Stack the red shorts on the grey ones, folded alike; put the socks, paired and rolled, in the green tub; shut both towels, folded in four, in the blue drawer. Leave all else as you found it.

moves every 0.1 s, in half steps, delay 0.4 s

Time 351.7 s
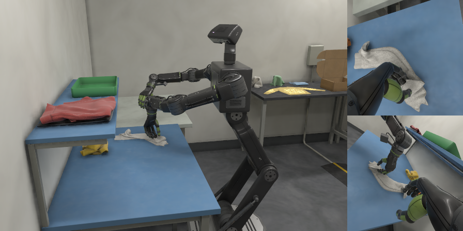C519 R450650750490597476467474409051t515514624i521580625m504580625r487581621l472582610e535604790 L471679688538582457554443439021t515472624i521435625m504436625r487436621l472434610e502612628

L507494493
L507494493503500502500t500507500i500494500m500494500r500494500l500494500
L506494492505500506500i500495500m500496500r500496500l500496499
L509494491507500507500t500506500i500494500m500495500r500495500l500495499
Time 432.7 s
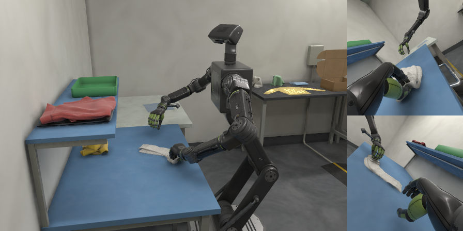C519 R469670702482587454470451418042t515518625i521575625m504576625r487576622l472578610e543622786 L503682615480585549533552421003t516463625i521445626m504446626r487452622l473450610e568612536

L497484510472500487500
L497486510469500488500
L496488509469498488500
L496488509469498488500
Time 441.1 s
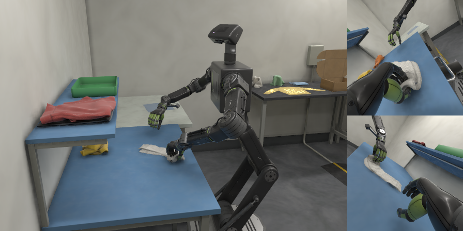C519 R469670702482587454470451418042t515518625i521575625m504576625r487576622l472578610e543622786 L501683619489596527537529411012t516461621i521436624m504432624r487432622l472430610e557607536

L500500503517500507500t504477487i500521493m501509498r500504500l500503500
L500500503519500508500t504476486l500503500
L500500503522500511500i499522492m501510497r500503500l500503500
L500502503528500513500t503474485i498523491m500511496r500503500l500503500
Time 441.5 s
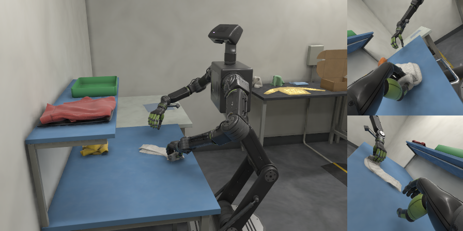C519 R469670702482587454470451418042t515518625i521575625m504576625r487576622l472578610e543622786 L501683621486593534535537414001t516454619i520437624m504438623r487437622l472435610e560611537

L500502500525500510500e535548523
L501500498513500507500t504474485r500502500l501502500
Lt505473484i503524490m500511495l501502500
Lm501511496r500501500
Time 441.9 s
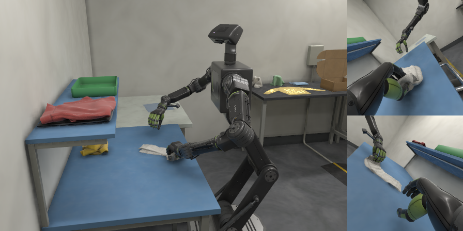C519 R469670702482587454470451418042t515518625i521575625m504576625r487576622l472578610e543622786 L500683621481587546533550420001t517454619i522438625m505439624r487441622l472438610e566618539

Lr500501500
Lt502475486i491521492r500502500l500501500
Lt502478488i489516494l500502500
Lt503479489m500512495r500502500
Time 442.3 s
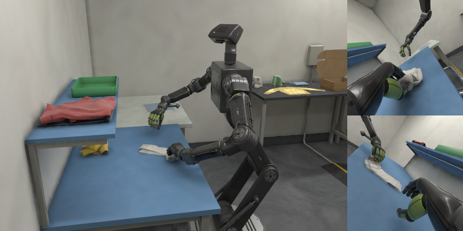C519 R469670702482587454470451418042t515518625i521575625m504576625r487576622l472578610e543622786 L500684622477580556530560426000t518453619i525438625m504439624r487443622l473441610e571624542

Lt505483492m500512496
Lt505487494i498516494m501510496r500502500
Lt505489496i499515495l500501500
Lt505493498i499512496m501509497
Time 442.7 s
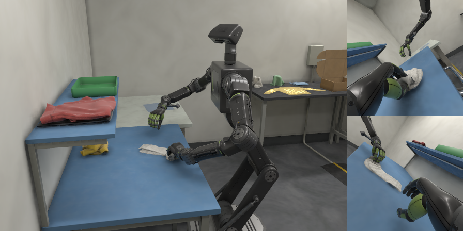C519 R469670702482587454470451418042t515518625i521575625m504576625r487576622l472578610e543622786 L500684622477580556530560426000t513452619i522439626m504438626r487445622l473443610e571624542

Lt504496499i499510497m501508497
L502492501489500495500t503497500
L502484504475500490500i498509497m501507497e477462481
L501480506469500488500
L501478506468500487500i499509497r500501499l500501500
L500478503468500487500
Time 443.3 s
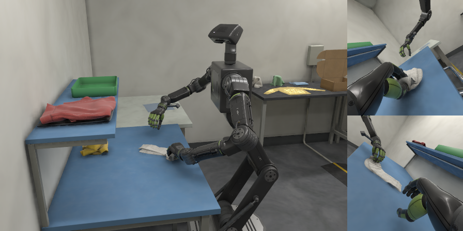C519 R469670702482587454470451418042t515518625i521575625m504576625r487576622l472578610e543622786 L500684622478581555531559426000t513454621i522440626m503439626r487446622l473445610e571624542

L500480503471498486500r500501500
L501482506471498486500
L501484506468500487500t503494498
L497486508468500487500
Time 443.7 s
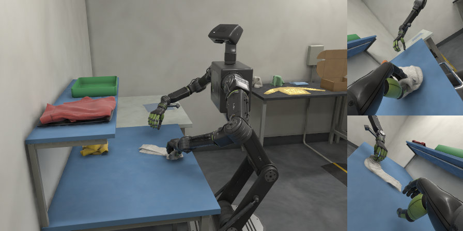C519 R469670702482587454470451418042t515518625i521575625m504576625r487576622l472578610e543622786 L500680622486593535535537414001t513456622i521440626m504440626r487447622l473445610e563614538

L496486509468498487500t503494498
L495486511468498487500
L496486512468500487500t503494498
L496488512468500487500
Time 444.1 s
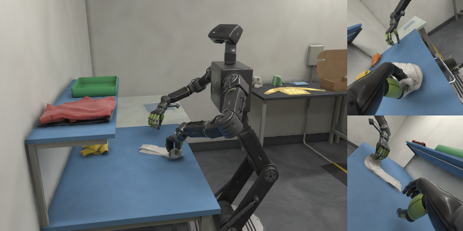C519 R469670702482587454470451418042t515518625i521575625m504576625r487576622l472578610e543622786 L500677622494599515537516409002t513457622i522441626m504440626r487447622l473446610e554607537

L497490515468500487500
L497492515468500487500e430502543
L497492515469500488500
L497494515469500488500
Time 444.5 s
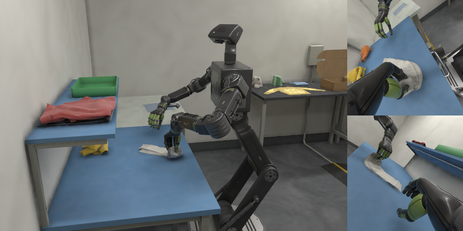C519 R469670702482587454470451418042t515518625i521575625m504576625r487576622l472578610e543622786 L499675623504599491538490408002t513458623i522441626m504441626r487447622l473446610e543609542

L497498515468500487500
L497500515468500487500
L496502516468500487500
L496502516468500487500
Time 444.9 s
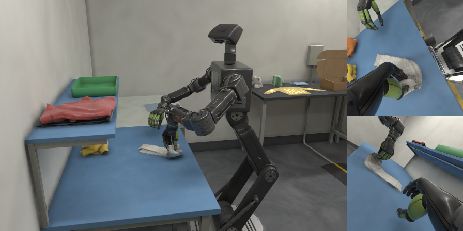C519 R469670702482587454470451418042t515518625i521575625m504576625r487576622l472578610e543622786 L498673626514593467536465414002t513458623i522441626m504441626r487447622l473446610e528610551

L496502516469500488500
L494502515469500488500
L494504515469500488500
L496504516471500486500
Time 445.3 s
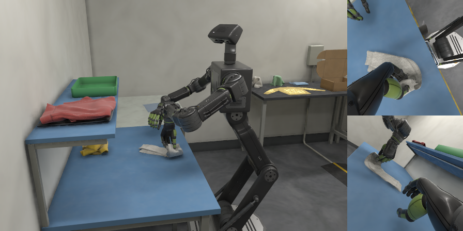C519 R469670702482587454470451418042t515518625i521575625m504576625r487576622l472578610e543622786 L497673629524579443530438427002t513459623i522442625m504441625r487447622l473446610e515611564

L497506518469500485500i499507498e468490575
L496506516468500487500e469482581
L494506515469500488500e477492580
L497504510480502493500m500504499
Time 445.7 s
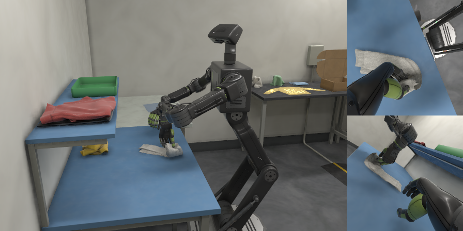C519 R469670702482587454470451418042t515518625i521575625m504576625r487576622l472578610e543622786 L496673632531560426523420444002t513459623i522442625m504442625r487447622l473446610e506611580

Lt502493498i499506498
Lt502494498m500503499r500501500
L502498497t502495499i499505499
Lt502496499i500504499l500501500
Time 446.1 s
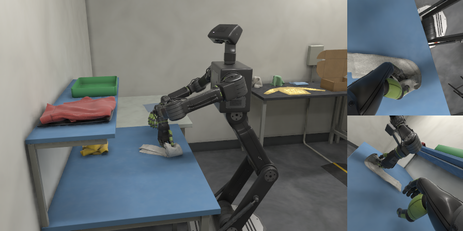C519 R469670702482587454470450418042t515518625i521575625m504576625r487576622l472578610e543622786 L495674635536540416515409463002t513459623i521442626m504442625r487447622l473446610e500610597

R501498498 Lt502497499
Lt502498500
Li500503499m501502500
L500500503t502498500
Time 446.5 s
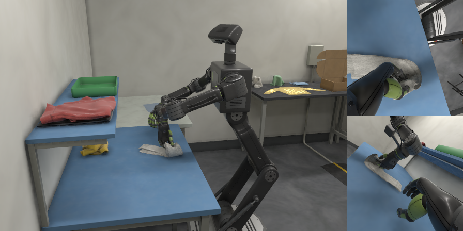C519 R469670702482587454470451418042t515518625i521575625m504576625r487576622l472578610e543622786 L495674635535537414514407465003t513460624i521442626m503442625r487448622l473446610e500610599

L497500510r500501500
L496502516m500502499l500501500
L496506516t501498499
L495508514
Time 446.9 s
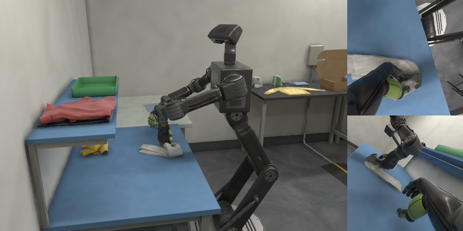C519 R469670702482587454470450418042t515518625i521575625m504576625r487576622l472578610e543622786 L494674635535538414514407465004t514462624i521443626m504443625r487448622l473447610e500610599

L496510512
L497512508t501498500
L498516506i499502500
L499514504500500500500m500501500l500499500
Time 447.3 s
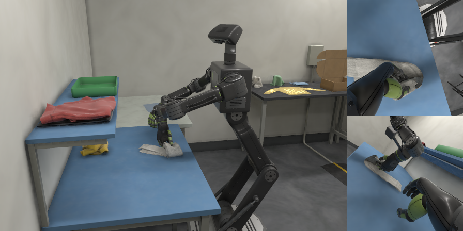C519 R469670702482587454470450418042t515518625i521575625m504576625r487576622l472578610e543622786 L493675638535538414514407465004t514462625i522443626m504443626r487449622l472447610e500611603

L502504501t501500500i499500500m500499500r500497500l500496500
L501494498t501504500i500497500m500496500r500492500l498491500
L502492497t501505499i500496499m500495499r500489500l500492500
L504492495t501507499i500493499m500493499r500489500l500493500
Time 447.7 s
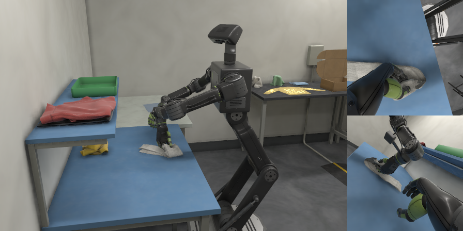C519 R469670702482587454470450418042t515518625i521575625m504576625r487576622l472578610e543622786 L492679641535538414514407465004t514463625i521443626m504443625r487449622l472448610e500612606

L504492495m500495500l500493500
L502492497t500506500i500494500m500493500r500494500l501492500
L502494497
L502494497m500497500
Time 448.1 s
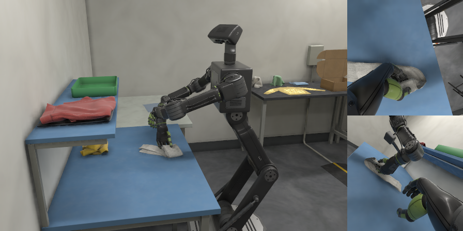C519 R469670702482587454470450418042t515518625i521575625m504576625r487576622l472578610e543622786 L492678641535537414514407465010t515466625i521441626m504440625r487443622l471440609e500612607

Lm500500501l500499500
hold
Lm500501500
hold
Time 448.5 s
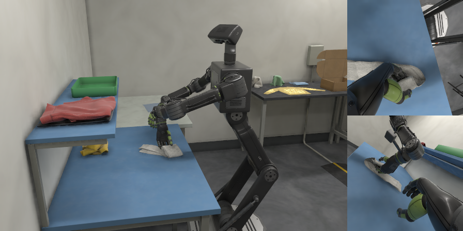C519 R469670702482587454470450418042t515518625i521575625m504576625r487576622l472578610e543622786 L492677640535537414514407465024t515472624i521433625m504433625r487433622l473431610e500612606

hold
hold
L502498497
hold
L502498497
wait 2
L484498491
L467498484
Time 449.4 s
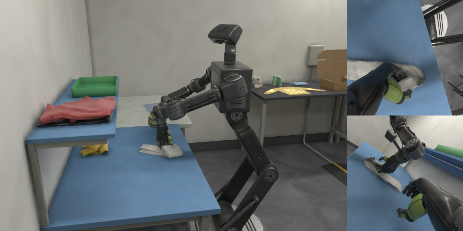C519 R469670702482587454470450418042t515518625i521575625m504576625r487576622l472578610e543622786 L492677640535537414514407465025t515473624i521433625m504433625r487433622l473431610e500612605

L460498481
L460498481
L458498480
L458496480m500499500r500499500l500499500
L462494480503500502500
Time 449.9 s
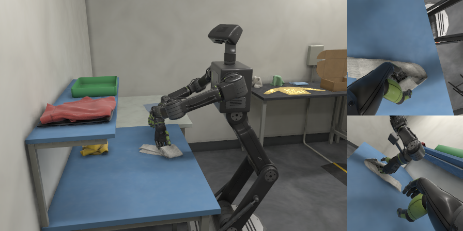C519 R469670702482587454470450418042t515518625i521575625m504576625r487576622l472578610e543622786 L488677639535537414514407465025t515473624i521433625m504433625r487433622l473431610e500611605

L468492482508498503500t500502500i500498500m500498500r500498500l500498500
L474480484517498507500e494476471
L481468489523496512500t500504500i500497500m500497500r500497500l500497500e497470449
L488464489528496513500
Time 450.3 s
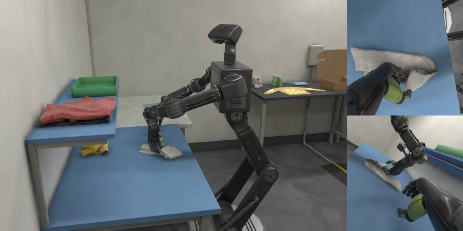C519 R469670702482587454470450418042t515518625i521575625m504576625r487576622l472578610e543622786 L480677635536537414514407466025t515473624i521433625m504433625r487433622l473431610e499610607

L497468488529496514500t500504500i500497500m500496500r500496500l500496500
L504472488529494514500t500502500
L509476487529494514500t500503500i500496500m500497500r500497500l500496500
L512480487527496514500m500498500
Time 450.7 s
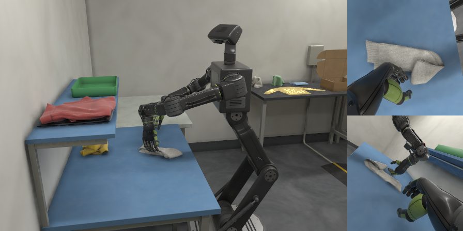C519 R469670702482587454470450418042t515518625i521575625m504576625r487576622l472578610e543622786 L472674632535549420520413456029t515475624i521431625m504431625r487431622l473429610e498606600

L516482484527496514500t500504500i500496500m500497500r500497500l500497500
L522484484528496513500
L526486482529496514500t500504500i500497500m500496500r500496500l500497500
L533490482529496514500
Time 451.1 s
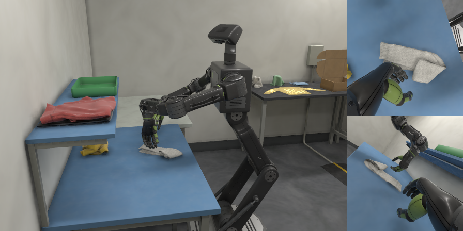C519 R469670702482587454470450418042t515518625i521575625m504576625r487576622l472578610e543622786 L472668630531569434530427438036t515479624i521428625m504427625r487427622l472425610e502603584

L534492483526496512500m500498500
L523496489515496506500
hold
L502500501500500500500
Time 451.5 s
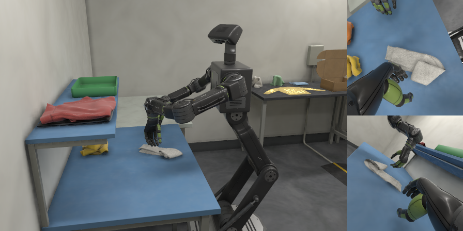C519 R469670702482587454470450418042t515518625i521575625m504576625r487576622l472578610e543622786 L476666628524584451539446425043t515482624i521424625m504424625r487424622l472422610e510603568

L502498501
hold
hold
hold
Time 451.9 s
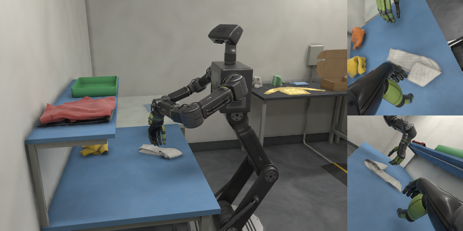C519 R469670702482587454470451418042t515518625i521575625m504576625r487576622l472578610e543622786 L480665626520591463543458420046t515484624i521423625m504422625r487422622l472420610e517604559

L509500501508494506500t500503500i500497500m500497500r500497500l500497500
L515502503515488511500t500506500i500494500m500494500r500494500l500494500
L519504501516486512500m500495500
L519506501516486512500t500505500i500495500m500496500r500495500l500495500
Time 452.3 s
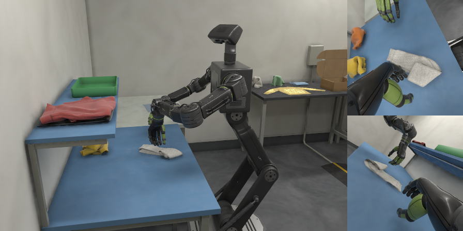C519 R469670702482587454470450418042t515518625i521575625m504576625r487576622l472578610e543622786 L480665626520591463543457420046t515484624i521423625m504422625r487422622l472420610e517604559

L518504503516486512500t501504500i500496500m500496500r500496500e530504475
L518504506516488512500t501505500i500495500m500495500r500496500l500497499
L518506506516488512500t500505500i500496500m500495500r500496500l500496499
L519506504516486512500t500505500i500496500m500496500r500496500l500495499
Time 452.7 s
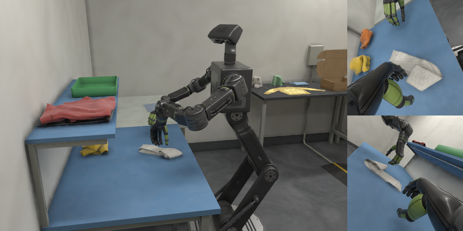C519 R469670702482587454470450418042t515518625i521575625m504576625r487576622l472578610e543622786 L483666628516595473552469421057t514489624i521417625m504417625r487416622l472414610e522606555

L519504504518486513500t500505500i500496500m500496500r500495500l500495499
L518506506515486513500t500505500i500495500m500495500r500495500l500497499
L514512505513488512500t500505500i500495500m500495500r500495500l500496498
L511520505513490512500t500505500i500495500m500495500r500496500l500496498
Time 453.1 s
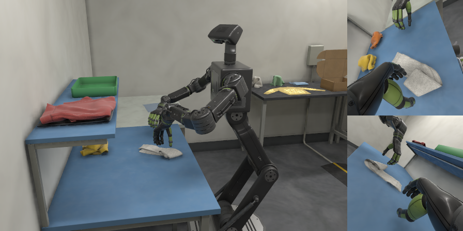C519 R469670702482587454470451418042t515518625i521575625m504576625r487576622l472578610e543622786 L486668629511598485561482423066t515494624i521413625m504412625r487412622l472411609e529608550

L511522505512490514500t500504500i500496500m500496500r501496500l500497498
L513522507512488514500t500505500i500495500m500495500r501495500l500494497
L513522507512488514500t500504500i500496500m500496500r500495500
L511522505512490514500
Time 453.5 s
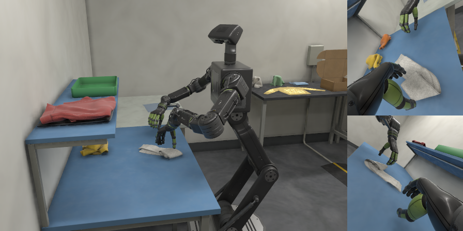C519 R469670702482587454470451418042t515518625i521575625m504576625r487576622l472578610e543622786 L489670631501600499571498429079t515500624i521406625m504406625r487406622l472406607e537611546

L508524503
L503526500l499496498
L500526500
L503526500t500498500i500501500r500503499l499498499
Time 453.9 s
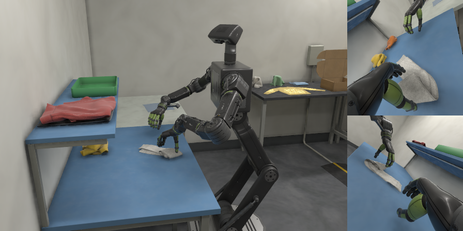C519 R469670702482587454470451418042t515518625i521575625m504576625r487576622l472578610e543622786 L491675633491599508576512436090t515506624i521400625m504401625r488400622l473404606e544617545

L504516498502500501500t500491502i500504501m500502500
L506504499503500502500t500495500i500504500m500505500r500503500l499501501
L504498498502500504500t500489501i500505501m500503500r500504500l500501501
L506496499t501473499i499513501m500507500r500504500
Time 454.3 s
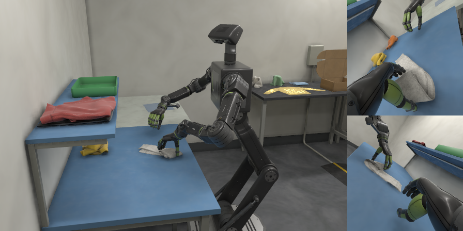C519 R469670702482587454470451418042t515518625i521575625m504576625r487576622l472578610e543622786 L491681633489599510576515437091t515506624i521400625m504400625r487399622l473403606e547620545

L506498499502500501500t502455493i499524500m500513499r500506500l500503501
L504498498t503458491i499524499m500514499r500505500l500503501
L505500496500500503500t503468488i500524495m500519498r500514500l500511501
L506498499502500504500t502483491i500519494m501520497r500516500l499512501
